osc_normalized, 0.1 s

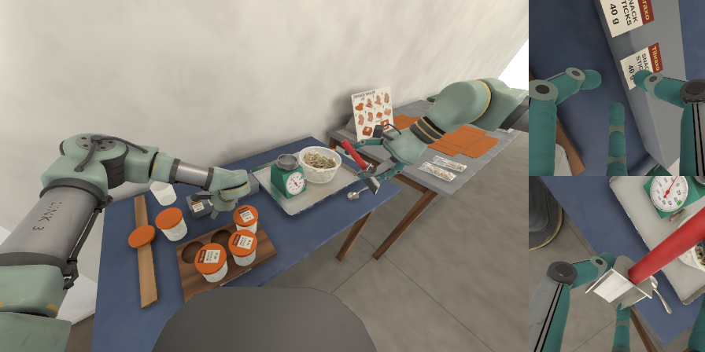R 504 -290 1047, 18 43 -89, 86 -50 -7, 89, tips 0 -11 147, 68 41 144, -54 42 145. L 551 174 851, 39 39 -83, 59 59 56, 38, tips 0 28 146, 23 -13 146, -23 -13 146. Base. Head 0 40. Camera 111 -1 1368, 76 0 -65, 0 -100 0

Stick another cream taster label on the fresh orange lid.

[0.000, -0.003, -0.001, 0.000, 0.000, 0.000, -0.04, 0.000, 0.000, 0.000, 0.000, 0.000, 0.000, 0.000, 0.000, 0.000, 0.006, 0.006, -0.006, 0.000, 0.000, 0.000, 0.39, 0.000, 0.000, 0.000, 0.000, 0.000, 0.000, 0.000, 0.000, 0.000, 0.000, 0.000, 0.000, 0.000, 0.000]
